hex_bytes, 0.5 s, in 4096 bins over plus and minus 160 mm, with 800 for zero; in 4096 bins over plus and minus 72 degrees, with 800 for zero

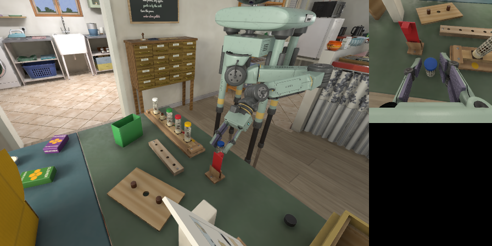R 141 411 503, -57 64 -51, -66 0 75, 42. Camera 472, 1 53 85, 100 -1 0

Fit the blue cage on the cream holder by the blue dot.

7D78018278058007FCA76
